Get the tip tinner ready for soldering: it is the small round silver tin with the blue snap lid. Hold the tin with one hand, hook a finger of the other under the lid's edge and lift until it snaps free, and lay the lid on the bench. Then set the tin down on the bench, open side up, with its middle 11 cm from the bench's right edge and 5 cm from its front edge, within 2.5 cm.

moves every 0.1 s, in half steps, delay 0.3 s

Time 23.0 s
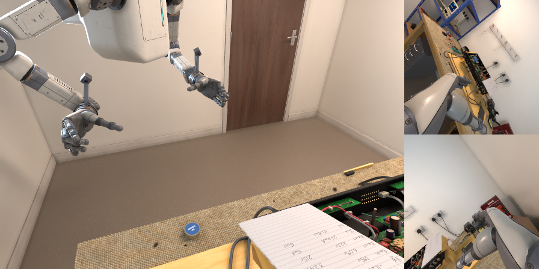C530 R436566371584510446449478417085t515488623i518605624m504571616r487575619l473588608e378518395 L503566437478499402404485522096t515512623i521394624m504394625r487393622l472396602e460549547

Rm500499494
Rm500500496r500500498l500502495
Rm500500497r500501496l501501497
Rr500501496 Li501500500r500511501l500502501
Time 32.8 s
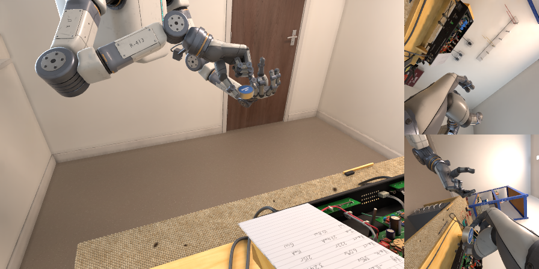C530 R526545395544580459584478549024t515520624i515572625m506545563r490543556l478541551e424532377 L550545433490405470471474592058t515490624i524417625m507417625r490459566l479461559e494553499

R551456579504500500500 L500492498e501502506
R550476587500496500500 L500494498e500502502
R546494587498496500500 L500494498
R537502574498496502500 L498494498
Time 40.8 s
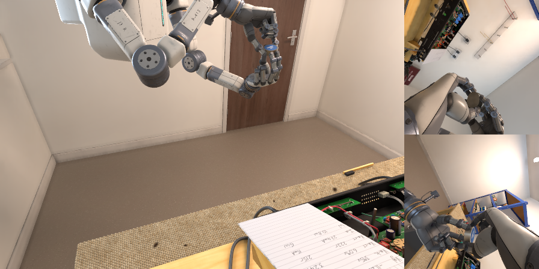C530 R548530429544582463584476548020t515523624i518570625m507545563r490542556l478542551e467534395 L549534430490405471471475592031t515477624i525431625m506430626r490457556l478458551e490555500

hold
hold
hold
R498492498502502496500
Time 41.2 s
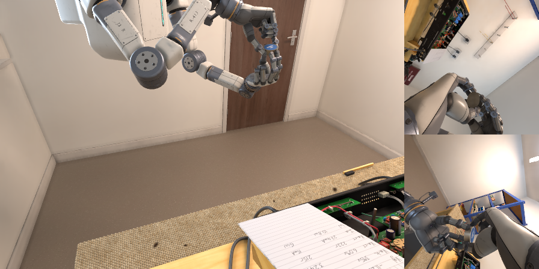C530 R548530428546581465584473547019t515523624i518570625m507545563r490543556l478542551e466535395 L549534430490405471471475592031t515476624i525431625m506430626r490457556l478458551e490555500

R498490498
R498488498502502496500
R500488498503502494500 L502510504
R500488498
hold
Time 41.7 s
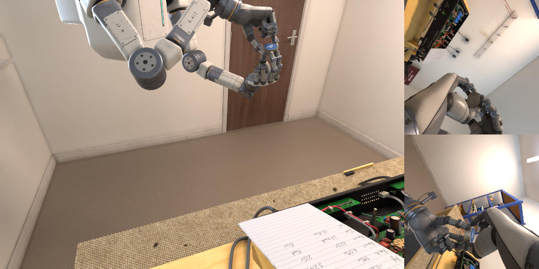C530 R547530428548581465584471546019t516523624i518571625m507545563r490543556l478542551e465535394 L549533430489405471471475592031t515476624i525431625m506430626r490457556l478458551e490555500

R500490498500500498500t505538484
R500490498
hold
hold
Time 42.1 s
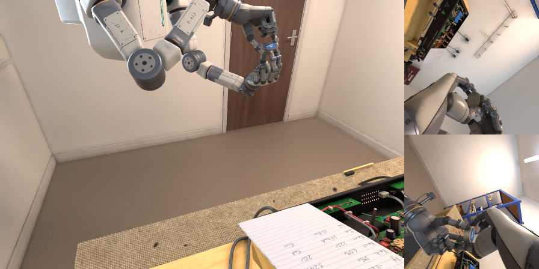C530 R547529428549580466583469546019t516523624i518570625m507545563r490543556l478542551e465536394 L549533430489405471471475592031t516476624i525431625m506430626r490457556l478458551e490555500

R500488498498500504500
R500486498493498507500
R500484498491498509500
R500484498493500509500 Lt502462484
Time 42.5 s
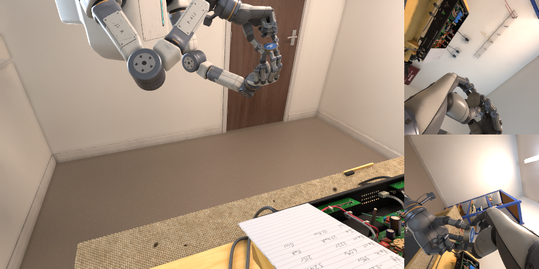C530 R547529428549581466583469546019t517523624i518570625m507545563r490543556l478542551e464536394 L549533430489405471471475592031t516477624i525431625m506430626r490457556l478458551e490555500

R500486498495500506500
hold
hold
R498486496503502494500
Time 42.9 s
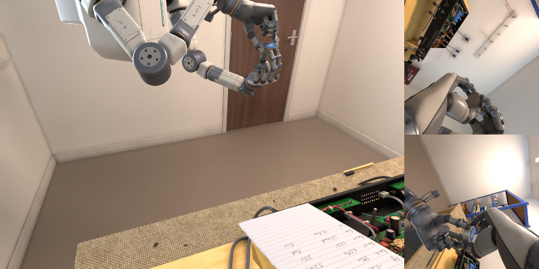C530 R547528428543582463584478549019t519523624i518571625m507545563r490543556l478542551e468532394 L548533430489405471471476593031t516477624i524431625m506430626r490457556l478458551e490555500

R498486496505504490500
R498486496507504489500
R500486496507504489500
R500486496
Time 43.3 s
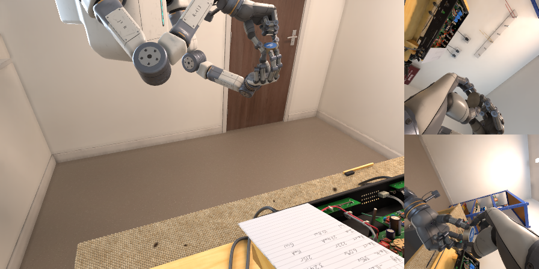C530 R547528428544582464584477549019t519523624i518571625m507545563r490543556l478542551e468532394 L548532430489405472471476593031t516477624i524431625m506430626r490457556l478458551e490555500

hold
hold
R500484498498500500500
R500484498493500505500
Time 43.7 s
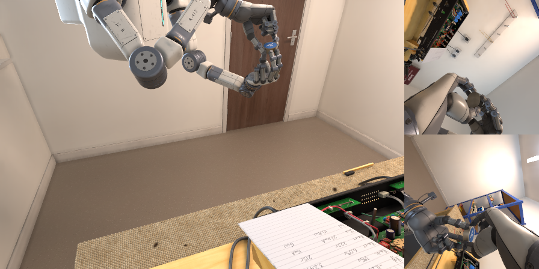C530 R547528428547581466584471547020t519523624i518570625m507545563r490543556l478542551e466534394 L549532430489405471471476593031t516476624i525431625m506430626r490457556l478458551e490555500

R502482498493500507500t501538485i503462483
R502482498493500505500
R500484496496500504500
hold
